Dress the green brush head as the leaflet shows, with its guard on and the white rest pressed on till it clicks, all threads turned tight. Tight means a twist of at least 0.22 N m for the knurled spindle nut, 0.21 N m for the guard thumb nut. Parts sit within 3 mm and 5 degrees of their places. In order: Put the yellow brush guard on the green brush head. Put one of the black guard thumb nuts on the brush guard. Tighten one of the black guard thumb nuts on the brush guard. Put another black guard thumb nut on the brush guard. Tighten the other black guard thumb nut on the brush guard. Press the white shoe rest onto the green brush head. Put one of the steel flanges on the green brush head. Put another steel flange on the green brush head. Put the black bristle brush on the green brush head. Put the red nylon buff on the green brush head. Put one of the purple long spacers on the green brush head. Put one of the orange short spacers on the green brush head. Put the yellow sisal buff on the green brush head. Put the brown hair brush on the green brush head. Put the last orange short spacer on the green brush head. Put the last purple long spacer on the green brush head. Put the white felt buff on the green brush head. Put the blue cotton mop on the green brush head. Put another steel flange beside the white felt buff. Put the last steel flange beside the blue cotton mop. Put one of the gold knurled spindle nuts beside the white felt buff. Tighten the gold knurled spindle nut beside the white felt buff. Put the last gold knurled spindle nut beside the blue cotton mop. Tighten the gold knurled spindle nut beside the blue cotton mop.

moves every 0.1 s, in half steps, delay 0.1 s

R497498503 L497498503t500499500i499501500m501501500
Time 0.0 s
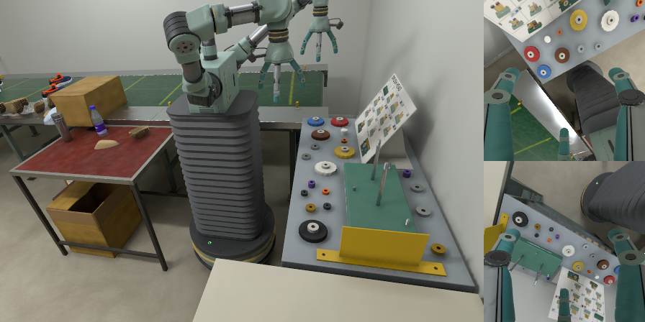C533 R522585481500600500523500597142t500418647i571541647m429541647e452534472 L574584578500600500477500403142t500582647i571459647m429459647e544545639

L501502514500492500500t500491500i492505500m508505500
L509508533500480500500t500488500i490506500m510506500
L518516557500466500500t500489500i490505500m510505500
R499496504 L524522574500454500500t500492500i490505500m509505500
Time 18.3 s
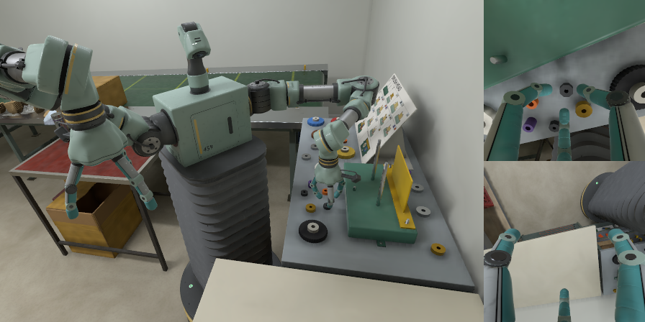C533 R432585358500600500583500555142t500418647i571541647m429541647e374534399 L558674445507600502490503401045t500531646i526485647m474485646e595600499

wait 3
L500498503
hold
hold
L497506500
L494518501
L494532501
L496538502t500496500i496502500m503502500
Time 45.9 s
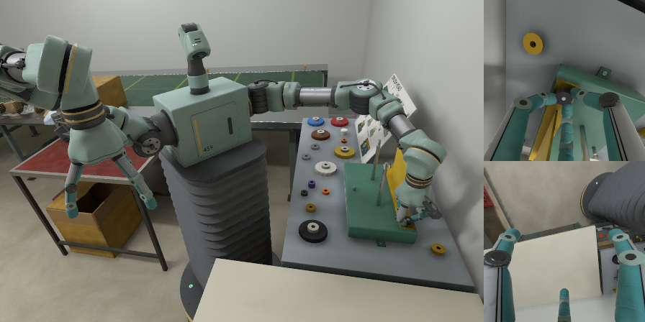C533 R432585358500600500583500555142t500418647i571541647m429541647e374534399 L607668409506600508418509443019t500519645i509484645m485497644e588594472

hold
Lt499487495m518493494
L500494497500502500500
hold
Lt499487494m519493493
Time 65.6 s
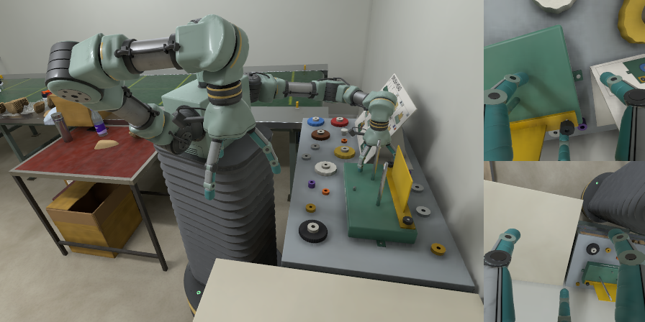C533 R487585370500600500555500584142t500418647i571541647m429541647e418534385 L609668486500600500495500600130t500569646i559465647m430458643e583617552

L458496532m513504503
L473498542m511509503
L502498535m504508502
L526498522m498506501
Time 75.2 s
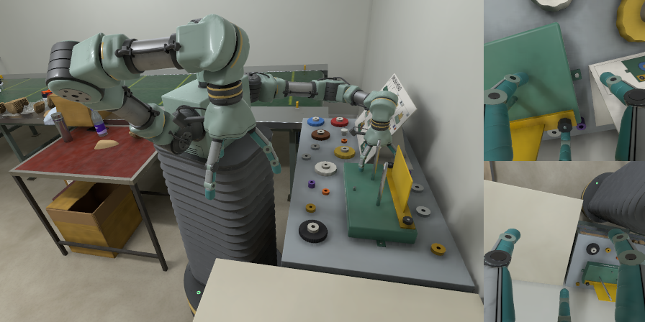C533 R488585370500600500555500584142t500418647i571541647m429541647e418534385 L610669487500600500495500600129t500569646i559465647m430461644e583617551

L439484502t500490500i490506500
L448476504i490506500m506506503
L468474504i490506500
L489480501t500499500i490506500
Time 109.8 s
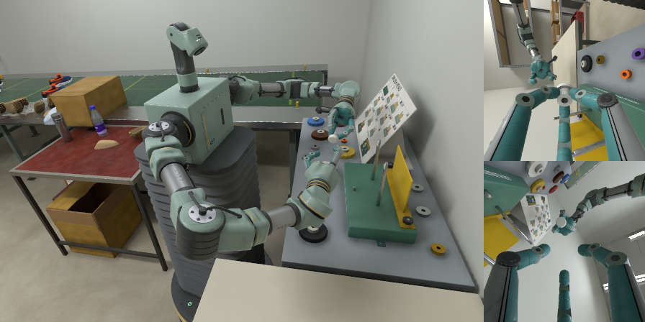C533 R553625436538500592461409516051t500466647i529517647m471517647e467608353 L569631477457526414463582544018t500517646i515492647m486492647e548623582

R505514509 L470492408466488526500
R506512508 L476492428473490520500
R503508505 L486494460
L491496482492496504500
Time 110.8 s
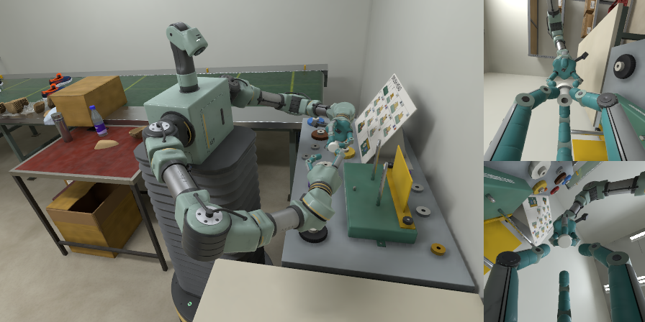C533 R554629437539500592461409516052t500466647i530517646m470517646e469610354 L564629460462500408447582522018t500517646i515492647m486492647e547638572

R505496522
R513496544 Li491506495
R520496561
R522496562
R519496552
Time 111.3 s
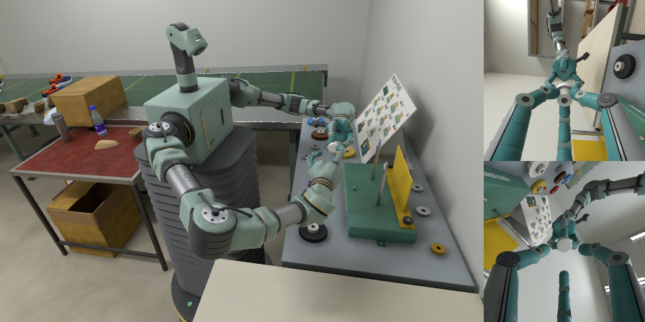C533 R556629443538500592461409516052t500466647i530517646m470517646e473611357 L564629460461500408447582522018t500517646i515492647m485492647e547638572

R515496541e536500522
R512498533
R508496528
R503498518
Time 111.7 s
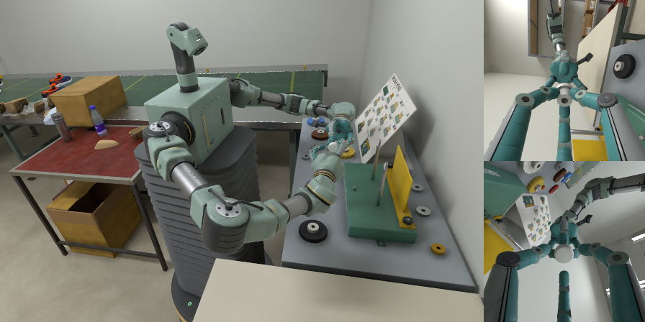C533 R560628451538500592461410516052t500466647i530517646m470517646e479612360 L564629460461500408447582522018t500517646i515492647m485492647e547638572

R501498508
hold
Rt500505500i496498500m504498500 L497496500
Rt500512500i490494500m510494500
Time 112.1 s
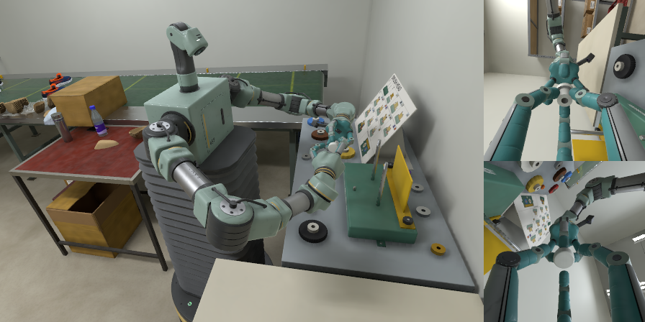C533 R561629454539500592461409516052t500466647i530517646m470517646e481612361 L564629460461500408447582522018t500517646i515492647m485492647e547638572

R497496500t500512500i490494500m510494500
Rt500511500i490494500m510494500
Rt500504498i496498498m504498498
Rt500507496i492496495m508496495
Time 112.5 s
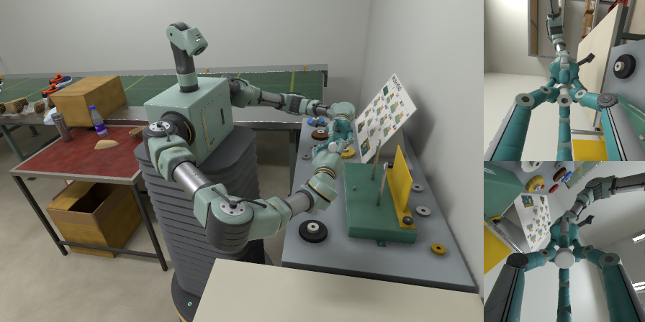C533 R561629454539500592461409516030t500477647i520511647m480511647e481612361 L564629460461500408447582522018t500517646i515492647m485492647e547638572

Rt500512494i486492492m514493492
Rt500510495i488493494m511494494
Rt500508497i491495496m508495497
hold
hold
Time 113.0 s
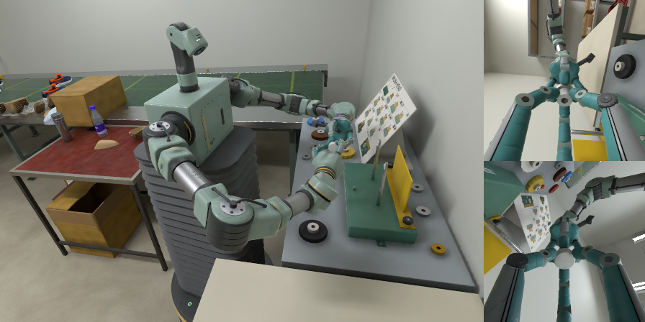C533 R561628454539500592461409516028t500478646i519511645m481511645e481612361 L564629460461500408447582522018t500517646i515492647m485492647e547638572

hold
Lt500495498i496504498m505504497
Lt500500499i499500500m501500500
Lt500502500i501499500m499499500
Lt500503500i502499500m497499500
Lt500503500i503498500m496499500
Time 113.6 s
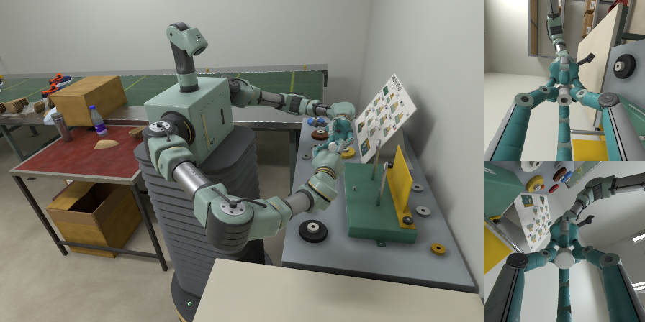C533 R561628454539500592461409516028t500478646i519511645m481511646e481612361 L564629460462500408447582522021t500519646i516491647m484491647e547638572

Lt500507500i507496499m492496499
Lt500507500i507496499
Li505497500m495496500
hold
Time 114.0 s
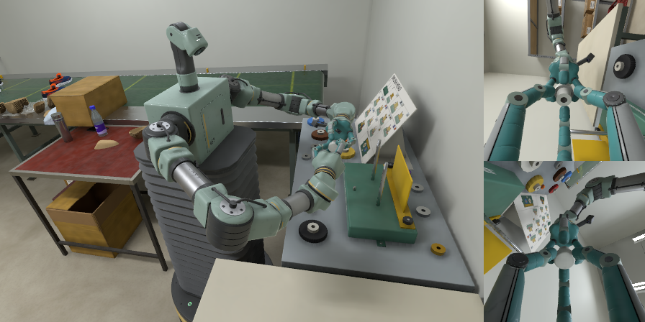C533 R561628454539500592461409516028t500478646i519511645m481511646e481612361 L564629460462500408447582522036t500526646i523487646m477488646e547638572

hold
R494498492i492494496 L501498511
R486498476 L510498532
R484496466495500503500 L517498558504502495500
R486490467485500506500 L519498578512504489500
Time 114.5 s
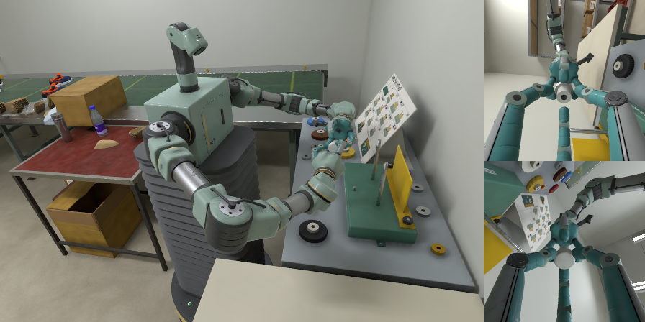C533 R560628452539500592461409516028t500478646i519511645m481511646e480612361 L565629462461500408447582522039t500528646i524486647m476486647e546638573

R494482482471498510500 L510498586524508481500
R506476499458498517500 L498502587537514471500
R514472511447498521500i491493496m509494496 L490504585548516464500
R517470517442498523500t500510496i489492495m511493495 L485506584552518460500
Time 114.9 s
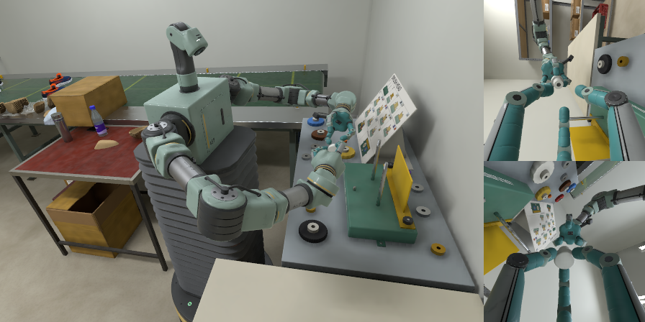C533 R559627448537515591466411529028t500478646i519511645m481511646e479598359 L567630476458515410456583535039t500528646i524486647m476486647e545629582

R519470515440498523500t500511495i488492494m512492494 L482506584552518460500
R519470515438496522500t500512495i487492494m513492494 L481504583552518460500
R517468517438496522500 L479504582553518458500
R517470517438498522500e538370640 L481504580553518458500
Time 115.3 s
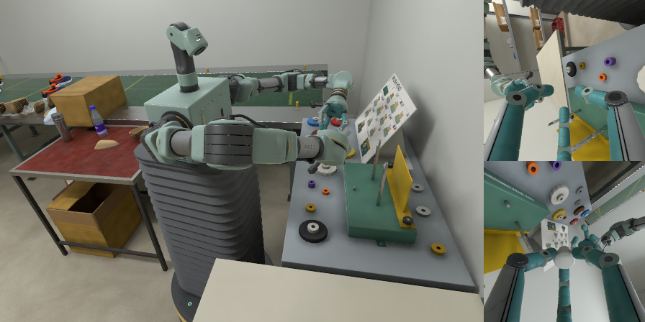C533 R563624451531551580476423559027t500478646i519510645m481510646e486566373 L564632492458552426481575563039t500528646i524486647m476486647e545614589

R517472517440498523500e538404640 L481506580554516459500
R519478518440498523500e541436635 L481506580553516461500
R520484517440498523500e547462635 L479508579552518460500
R523490516440498523500t500510495i488493494m511493494e552486631 L480508577552518460500
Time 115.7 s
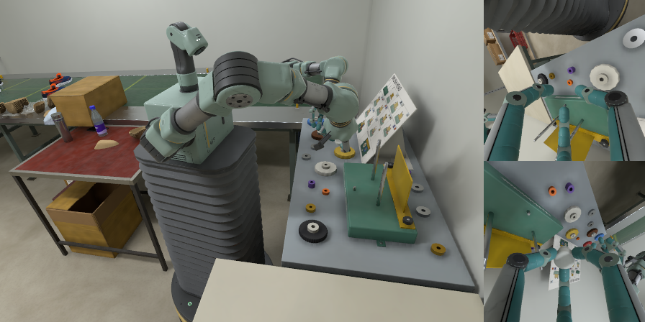C533 R566620453521580556484447583027t500479646i519510645m482510646e492546397 L562635507468581451505553585039t500528646i524486647m476486647e543604593

R526504516438498522500t500509496i490494495m509494495e561512631 L480508577552518460500
R530520514440498523500t500510495i489492494m511493494e569542627 L480508574550516461500
R534548512445498519500t500512495i487491493m512492493e575572611 L482506566545514464500
R537578505455498517500e576602581 L484506551536512472500
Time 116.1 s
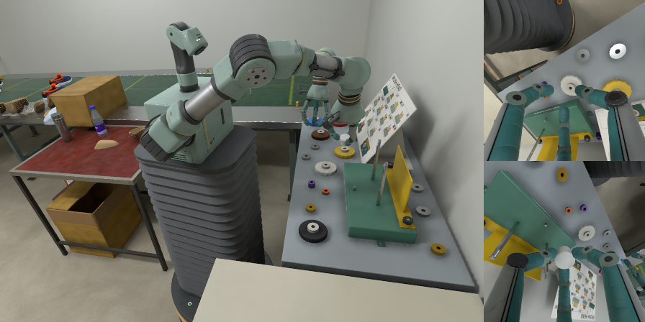C533 R571621455508597522488479597028t500478646i519510645m481510645e501546420 L559637522487597482524521595039t500528646i524486647m476486647e541596596

R537602497470498511500i487492494e572618544 L488502534525508482500
R533616488m512492494e562622507 L493500515515504491500
R528614485494500501500t500510496i489493495m509493495e547614490 L495498503
R523604485t500508497i492495497m507494497e537606487
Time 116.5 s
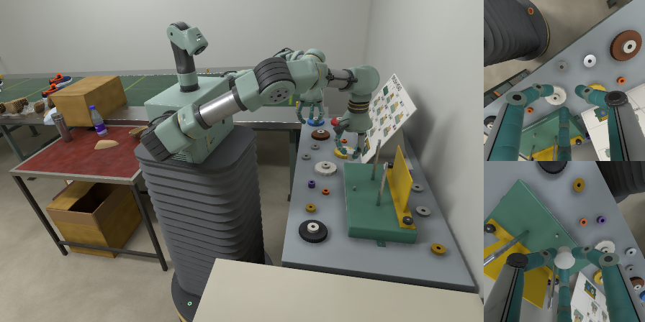C533 R578637455499600501488499599027t500478646i519510645m482510645e513563429 L557639530499600500530501595039t500528646i524486647m476486647e540593596

R517580488e529590493
R511556493e518568497
R505532497i492494496e512546502
R501518496e509532502
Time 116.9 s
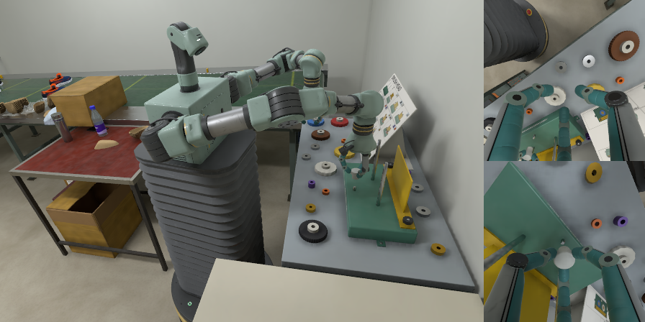C533 R582653453499600500488500599028t500478646i519511646m481510646e518579427 L557639530500600501530500595039t500528646i524486647m476486647e540593596

R498510496e506524502
R497502497
hold
hold
